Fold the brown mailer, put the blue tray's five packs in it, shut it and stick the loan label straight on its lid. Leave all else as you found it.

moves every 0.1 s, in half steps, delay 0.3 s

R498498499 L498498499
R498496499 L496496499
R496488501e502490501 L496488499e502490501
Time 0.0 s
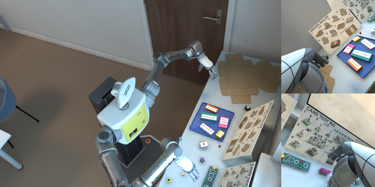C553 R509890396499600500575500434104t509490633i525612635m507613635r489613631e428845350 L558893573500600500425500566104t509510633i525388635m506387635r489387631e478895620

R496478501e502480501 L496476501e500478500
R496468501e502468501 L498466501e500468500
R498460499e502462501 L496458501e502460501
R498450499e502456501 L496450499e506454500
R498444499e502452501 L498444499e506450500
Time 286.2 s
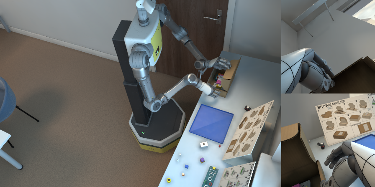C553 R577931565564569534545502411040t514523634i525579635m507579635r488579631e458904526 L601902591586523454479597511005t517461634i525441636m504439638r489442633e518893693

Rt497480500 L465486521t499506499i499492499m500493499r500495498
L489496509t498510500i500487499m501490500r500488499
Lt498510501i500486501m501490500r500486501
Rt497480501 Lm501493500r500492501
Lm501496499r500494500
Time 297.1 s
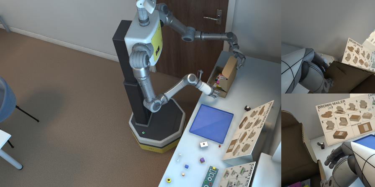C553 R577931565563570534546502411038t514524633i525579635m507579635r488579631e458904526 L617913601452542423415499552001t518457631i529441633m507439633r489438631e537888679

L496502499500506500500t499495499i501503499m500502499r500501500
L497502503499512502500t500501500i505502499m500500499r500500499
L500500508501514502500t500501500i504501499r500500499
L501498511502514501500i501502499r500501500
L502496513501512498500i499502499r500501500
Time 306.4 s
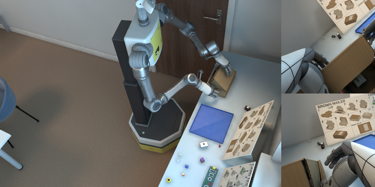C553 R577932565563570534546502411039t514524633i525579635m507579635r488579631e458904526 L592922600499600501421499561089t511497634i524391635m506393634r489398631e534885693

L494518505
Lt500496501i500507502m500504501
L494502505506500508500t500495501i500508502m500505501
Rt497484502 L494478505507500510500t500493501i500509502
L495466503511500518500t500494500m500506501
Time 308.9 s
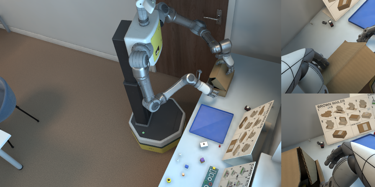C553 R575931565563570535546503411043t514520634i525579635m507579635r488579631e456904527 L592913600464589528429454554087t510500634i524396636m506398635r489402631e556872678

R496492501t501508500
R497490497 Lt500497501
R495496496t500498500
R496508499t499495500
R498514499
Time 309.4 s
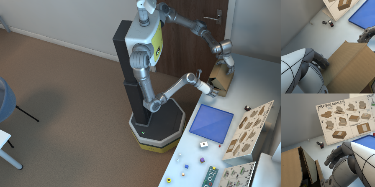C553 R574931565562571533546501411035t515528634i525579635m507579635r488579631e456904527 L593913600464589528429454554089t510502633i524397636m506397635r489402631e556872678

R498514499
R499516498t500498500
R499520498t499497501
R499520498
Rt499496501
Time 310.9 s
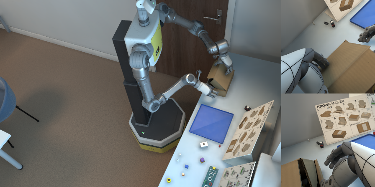C553 R574932565563570534546502411037t514525634i525579635m507579635r488579631e455904527 L590916601469592523425462554089t510502633i525396636m506396635r489402631e552875681

Rt498490501 L494530505485500479500
L497528503487500482500
Rt498489501 L497526503488500484500
Rt498489502 L498518501493500490500
hold
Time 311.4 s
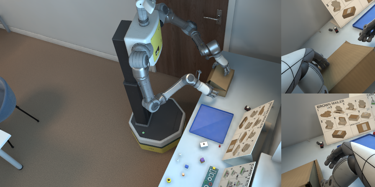C553 R574932565563570534546502411038t514525634i525579635m507579635r488579631e455904527 L588923602489599508419487557090t510503633i525397636m506397635r489402631e537883693

Rt498488502
L501504498500502500500
Rt498487501
hold
L505504497
Rt498487500 L510504495501500502500
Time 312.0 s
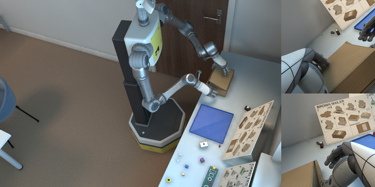C553 R574932565563570534546502411038t514525635i525579635m507579635r488579631e455904526 L588925602495600504419493558091t510504633i525397636m506396635r489402631e534885694

Rt498486500 L510504495
hold
L502504499501502498500
Rt498486501 L499508502497502495500
L497512503494500492500
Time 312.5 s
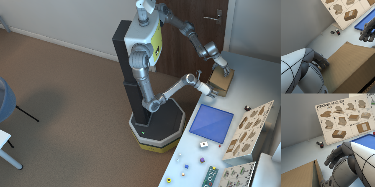C553 R574932565563570534546502411039t514524634i525579635m507579635r488579631e455904527 L589925602494600504419492558091t510504633i525397636m506397635r489402631e534885693

L494514505492500491500
Rt498486502 L495512503496500493500
hold
L500506500500502500500
hold
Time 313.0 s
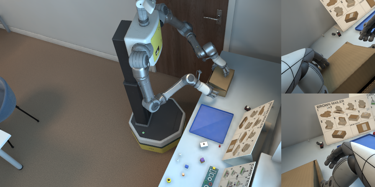C553 R574932565563570534546502411039t514523633i525579635m507579635r488579631e456904527 L588927602499600500418499558092t510504633i525396635m506396635r489402631e531886695

hold
L495504503
L488506505501500502500
L486506506505500506500
L486508506506502508500t501493501i500504501m501505501
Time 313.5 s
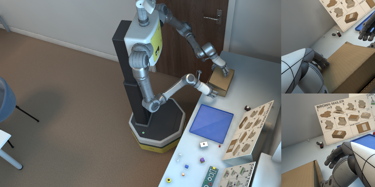C553 R574932565563570534546502411039t514524634i525579635m507579635r488579631e456904526 L588927602501600500419501558092t510504633i525396635m506395635r489402631e529887696

Rt498485500 L488508505507502510500
L493508502509500513500
L496506501509500513500t500498500
L496506499509502511500
Rt498486501 L500508500509502511500i500503500
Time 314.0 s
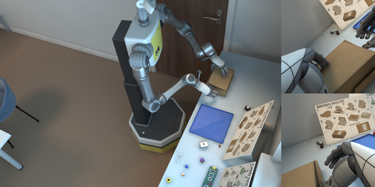C553 R574932565563570534546502411040t514523634i525579635m507579635r488579631e455904526 L586928604497600502419496558089t511498634i525395635m506390635r489402631e529887697

L505506497507500510500t499502500r500494500
L507504496507500510500t499505500i500499500m500504500
R500500500500500500500t498487501 L500500500500500500500i500498500m499504500
hold
Rt498489501 Lm500501500
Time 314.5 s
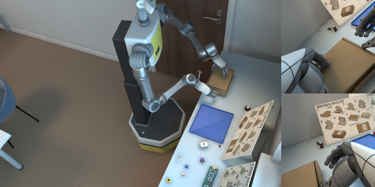C553 R574932565563570534546502411040t514523633i525579635m507579635r488579631e455904527 L586928603489599508420486558086t511498634i525398636m507394635r489399631e534885694

Rt499496501 Lm500499500
Rt500498501
Rt500499500
R496508501496500499500t500501500 L499500498501500502500
R491516502492500500500t500502500 L501504496503502505500
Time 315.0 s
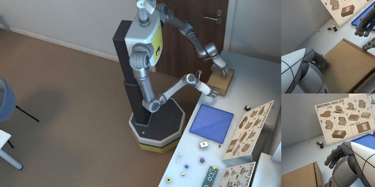C553 R574931565563570534546503411047t513515635i525579635m507579635r488579631e455904527 L586928603490599508419487558089t510502634i525396636m506397635r489396631e534885694

R492518500t501503500 L503504497503502505500
Rt500503500
Rt500502500
Rt500503500 Lm500498501
hold
Rt501504500 L505506497497502495500
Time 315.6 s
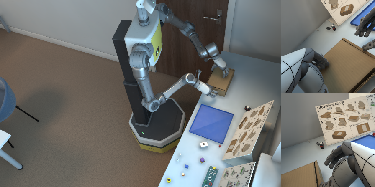C553 R574931566563570533546501411043t513519635i525579635m507579635r488579631e455904527 L586929603487599509420485559089t510502634i525396636m506398635r489396631e535884693

L512510495493504488500
Rt501505499 L511514497490504485500m500496500
L507514498489502486500
R498518493t501506499 L502512501489502488500m500496500
L501512498491500489500
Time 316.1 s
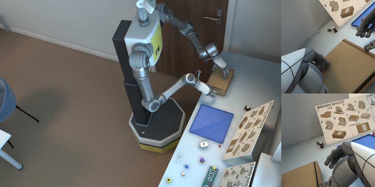C553 R574931566563570534546502411043t513520635i525579635m507579635r488579631e455904527 L588929602493600506421491560088t510502634i525396636m507398635r489396631e534885693

Rt501507500 L499510498494500492500
L499506498497500495500
Rt501507500
Rt501508500
Lt500499500
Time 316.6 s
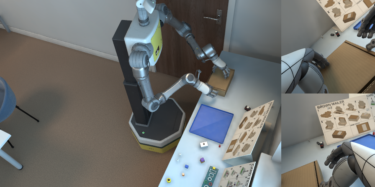C553 R573932566563570534546502411042t514520634i525579635m507579635r488579631e455904527 L589932602503600498421504561090t510502634i525396636m506395635r489396631e528888696

Rt501509499 Lm500500501
L499500498
Rt502509499 L499488498
L499468498m500501500
R498504491t502510499 L496452505
R498484491t501508499i500499500 L491446516m500501499
R490458483488492497500t501505500i500496500m500496500r500496500e498494470 L486446525
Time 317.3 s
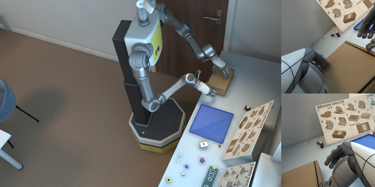C553 R573932566563570534546502411042t514521634i525579635m507579635r488579631e455904527 L589930602504600498421504561090t510501634i525396636m507395636r489396631e527888697

R474434469481482492500t500502501i500495500m500495500e487482432 L483442528
R462430453476474491500i500495500r500496500 L482446534
R460432445474470490500i500495500m500495500r500496500 L480452540
R462442439475468493500t500504499m500499500r500496500 L483458545
R461452432475470493500t500500499i500499500r501500500e467444386 L484458547
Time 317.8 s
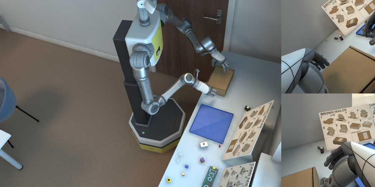C553 R570923561562572532553492415029t515530634i525574635m507575635r488576631e453903521 L587917607504600497421504561089t510501634i525396636m507396635r489396631e529884702

R463464427476470491500t500499500m500499500r500499500e461432384 L490470535
R463476420476470491500m500498500e453422388 L494486515
R464486417478470491500e450416400 L498496501
R465488415478470491500e447412411
R465490415477470493500e447412424
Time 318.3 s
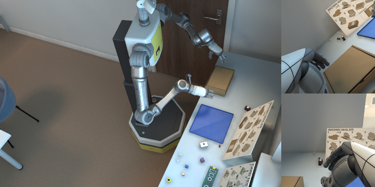C553 R561911544559575531571470437025t515531634i525571635m507572635r489572631e445891493 L584907618504600498421504561089t510501634i525396636m507396635r489396631e527878713

R464488417475470493500e447418441
R466488417476470491500e443430458
R466488417476470491500e437448481
R467490420478470491500e428482512
R466492417478470491500
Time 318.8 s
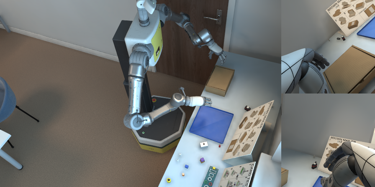C553 R552908521556578530582454466025t515530634i525571635m507571635r488571631e431868471 L584907617503600498421504561089t510501634i525396636m507396635r489396631e527877713

R465494415477472493500
R463492414475472493500
R464490417476472491500
R466490417478472491500
R468490418478472491500
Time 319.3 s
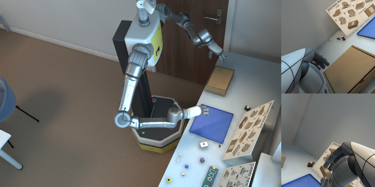C553 R543905499553580528583445499025t515530634i525571635m507571635r488571631e412867477 L583907617503600498421504561089t510501634i525396636m507396635r489396631e527877713

R470488418477472493500
R478490441483480495500
R489494474492490498500
hold
hold
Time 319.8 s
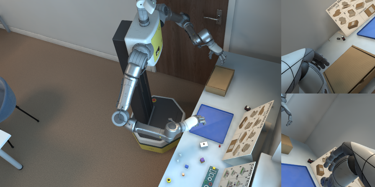C553 R534903478553582524575442531025t515530634i525571635m507571635r488571631e409870481 L584907617503600498421504561089t510501634i525396636m507396635r489396631e527877713

hold
hold
hold
L498500506
hold
hold
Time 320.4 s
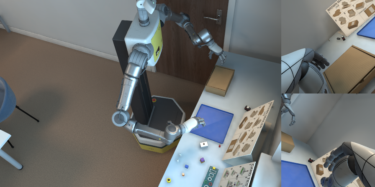C553 R534903476552582524574442534025t515530634i525571635m507571635r488571631e410869480 L584907617503600498421504561089t510501634i525396636m507396635r489396631e527877713

hold
hold
B500497500
B499492500
B498486500
B498480500
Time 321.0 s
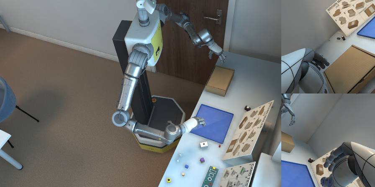C553 R534903476552582524574442534025t515530634i525571635m507571635r488571631e410869480 L583907618503600498421504561089t510501634i525396636m507396635r489396631e527877714

B497475500
B496470501
R498498499 B496465501
B496460500
B495455500
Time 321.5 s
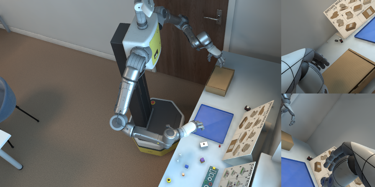C553 R530903468552582524575443534025t515530634i525571635m507571635r488571631e407869473 L580907609503600498421504561089t510501634i525396636m507396635r489396631e524877706

B494451501
B494447501
B494443500
B493439500
B493436501
